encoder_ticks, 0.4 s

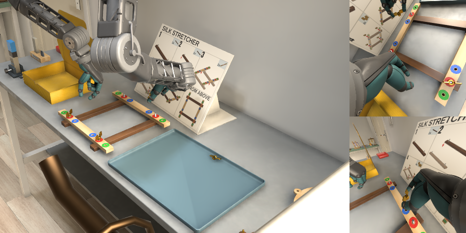R joints -26 26 -20 99 73 -55 -44, 181 -93 886, -47 41 -78, 65 76 1, 21, tips 13 21 124, 15 70 125, 7 43 68, -10 41 60. L joints -48 24 -46 112 -30 -56 41, -8 79 863, -40 15 -90, -85 31 43, 10, tips 15 -29 124, 16 -64 125, 6 -43 74, -10 -40 66. Torso joints 688. Base. Camera -451 -1297 1599, 45 74 -51, 85 -52 0
1747,2343,1816,3172,2883,1418,1550,21,13,21,124,15,70,125,7,43,68,-10,41,60,1507,2319,1530,3323,1706,1416,2511,10,15,-29,124,16,-64,125,6,-43,74,-10,-40,66,688,0,0,2048

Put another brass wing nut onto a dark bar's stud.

1850,2193,1702,2981,2928,1369,1556,6,14,26,123,16,66,124,7,43,68,-10,41,61,1508,2318,1530,3321,1707,1418,2511,10,15,-29,124,15,-64,126,6,-43,74,-9,-40,66,689,0,0,2048
